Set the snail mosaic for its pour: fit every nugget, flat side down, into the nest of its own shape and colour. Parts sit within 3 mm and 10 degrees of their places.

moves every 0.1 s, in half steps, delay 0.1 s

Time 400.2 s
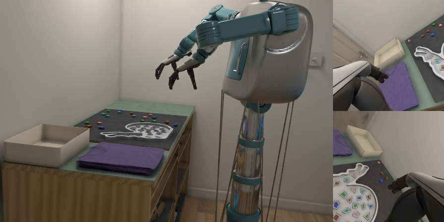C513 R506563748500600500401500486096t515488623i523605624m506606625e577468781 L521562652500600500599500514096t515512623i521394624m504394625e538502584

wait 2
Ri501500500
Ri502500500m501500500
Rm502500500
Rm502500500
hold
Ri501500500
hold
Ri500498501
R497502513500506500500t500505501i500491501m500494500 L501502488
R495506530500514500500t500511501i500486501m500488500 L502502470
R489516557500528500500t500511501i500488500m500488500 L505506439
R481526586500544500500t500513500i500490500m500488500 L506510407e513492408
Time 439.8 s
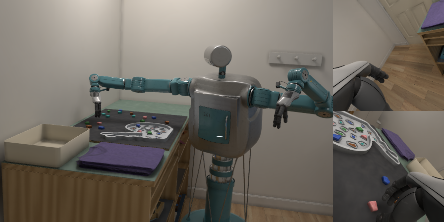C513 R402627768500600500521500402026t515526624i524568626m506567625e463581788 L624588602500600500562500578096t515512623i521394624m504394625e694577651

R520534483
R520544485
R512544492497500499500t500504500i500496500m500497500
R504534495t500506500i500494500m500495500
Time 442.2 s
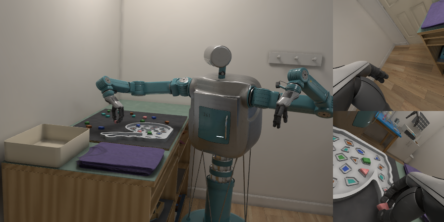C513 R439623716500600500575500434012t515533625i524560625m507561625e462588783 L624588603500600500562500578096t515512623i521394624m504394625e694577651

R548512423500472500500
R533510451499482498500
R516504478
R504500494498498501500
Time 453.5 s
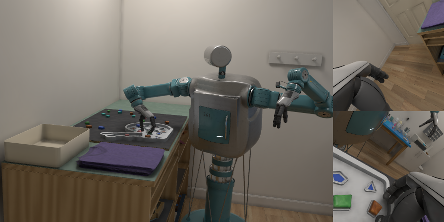C513 R479629698499600500581500442034t515522624i524572625m507572625e462594779 L624588603500600500562500578096t515512623i521394624m504394625e694577651

R402482445500562500500
R398496442500566500500e494494471
R412506451498558501500
R436508468498540501500
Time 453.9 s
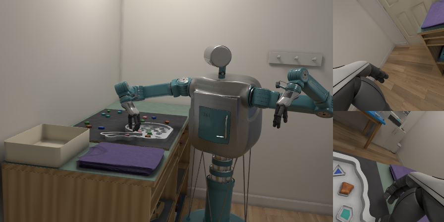C513 R459625687500600500549500413034t515522624i524571625m507572625e461593773 L624588603500600500562500578096t515512623i521394624m504394625e694577651

R465508480499522503500
R485504492499510503500
hold
hold
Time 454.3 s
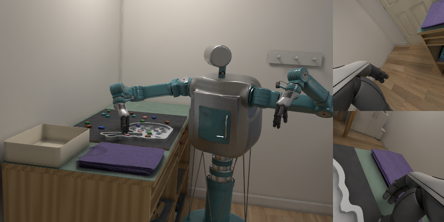C513 R450626682500600500531500405034t515522624i524571625m507572625e460593770 L624588603500600500562500578096t515512623i521394624m504394625e694577651

hold
B497498496
B486492485
B472485470
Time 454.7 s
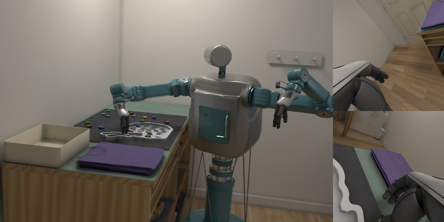C513 R450626683500600500530500405034t515522624i524571625m507572625e461593772 L624588603500600500563500578096t515512623i521394624m504394625e694577651

B461479459
B457476454
B459476456
B467481464
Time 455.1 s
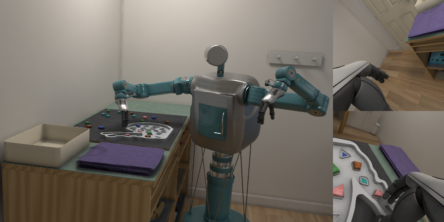C513 R447626718499600500519500402034t515523624i524571625m507572625e468593804 L610588618500600500571500570096t515512623i521394624m504394625e686577658

B479488478
hold
hold
hold
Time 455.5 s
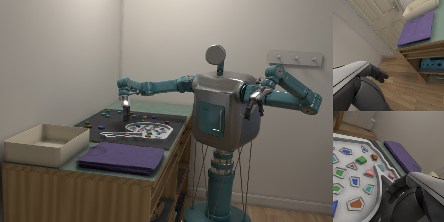C513 R448626741499600499512499401034t515522624i524571625m507572625e475593826 L603588630500600500576500565096t515512623i521394624m504394625e681577663

R500500500
hold
hold
hold
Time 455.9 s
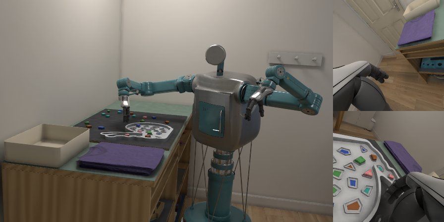C513 R448626739499600500512500401034t515522624i524571625m507572625e475593824 L603588629500600500576500565096t515512623i521394624m504394625e681577662

hold
R484496504500510500500
R461492507500522500500
R429490511500536500500
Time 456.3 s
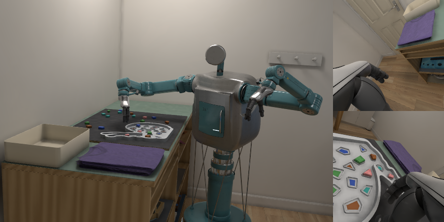C513 R446626740500600500509500400034t515522624i524571625m507572625e475593825 L603588629500600500576500565096t515512623i521394624m504394625e681577662

R406488514500550500500
R396490517500558500500
R392494517500560500500
R390498518500558500500
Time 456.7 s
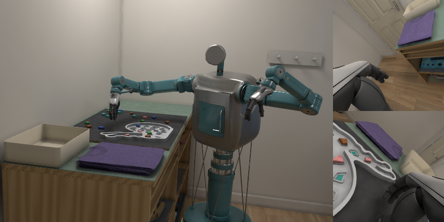C513 R428624742500600500475500403034t515522624i524571625m507572625e473591822 L603588629500600500576500565096t515512623i521394624m504394625e681577662

R390502518501558502500
R395508518501558502500
R400510515499556503500
R423510512502542504500
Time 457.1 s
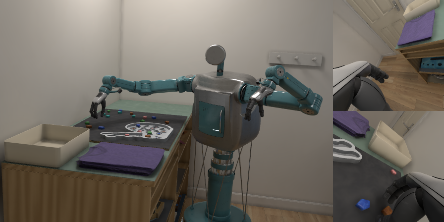C513 R405624746501600500437501423034t515522624i524571625m507572625e471589811 L603588629500600500576500565096t515512623i521394624m504394625e681577662

R452508507502528504500
R475504504
R492502502501504502500
hold
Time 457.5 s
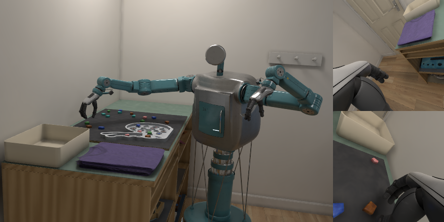C513 R393626747500600500421500439034t515522624i524571625m507572625e470587802 L603588629500600500576500565096t515512623i521394624m504394625e681577662

hold
hold
hold
R499500498
hold
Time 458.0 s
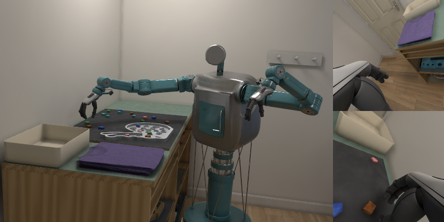C513 R393626747500600500421500439034t515522624i524571625m507572625e470587802 L603588629500600500576500565096t515512623i521394624m504394625e681577662

hold
hold
R501522488
R502542477498498501500
R502552479
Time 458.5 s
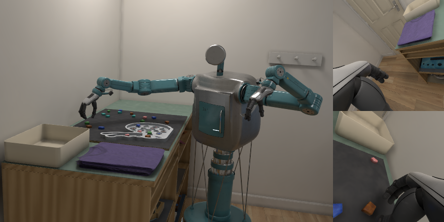C513 R393627746500600500421500439034t515522624i524571625m507572625e471587801 L603588629500600500576500565096t515512623i521394624m504394625e681577662

R502548490t500502500i500498500m500498500
R501534497t500504500i500496500m500496500
R500518500i500496500
R500508500t500504500i500496500m500496500
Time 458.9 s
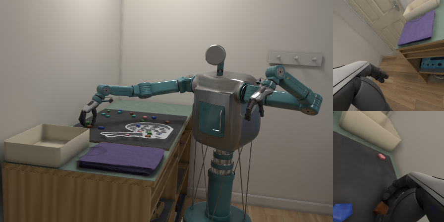C513 R393637743500600500421499438031t515524624i524569625m507570625e471592799 L603588629500600500576500565096t515512623i521394624m504394625e681577662

Rt500503500i500496500m500496500
Rt500503500i500496500m500496500
Rt500499500i500499500m500499500
R500498500t500503500
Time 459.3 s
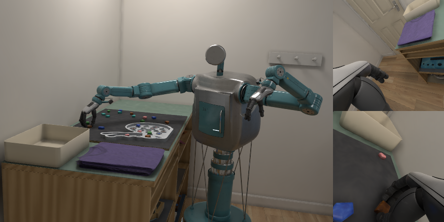C513 R393638743500600499421499438023t515527624i524565625m507565625e472592799 L603588629500600500576500565096t515512623i521394624m504394625e681577662

R500482500t500504499i499499499
R502466499501498497500t500505499i499498500m500498500
R520456499502494499500e494480523
R545452495500486500500m500497499
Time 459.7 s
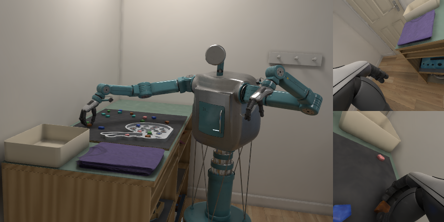C513 R393635743500600500422500438022t515528624i524566625m507566625e471591799 L603588629500600500576500565096t515512623i521394624m504394625e681577662

R580454493500476500500i500496499
R611458488499466498500t500504499
R628472486501460497500i500497499
R630486485501458497500
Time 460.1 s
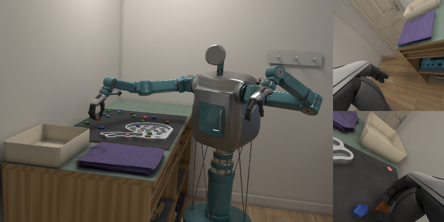C513 R409625742499600500433500426022t515528624i524564625m507565625e472590813 L603588629500600500576500565096t515512623i521394624m504394625e681577662

R630494485499460498500
R630496487499460498500
R630496487501458497500
R630500485501458497500e509494527
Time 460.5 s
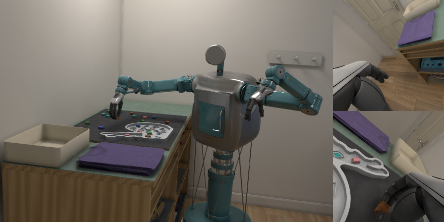C513 R437622739499600500458499409022t515528624i524564625m507565625e475591826 L603588629500600500576500565096t515512623i521394624m504394625e681577662

R629502483501460497500
R630504485501460497500
R631508484500458496500
R630510485499458498500
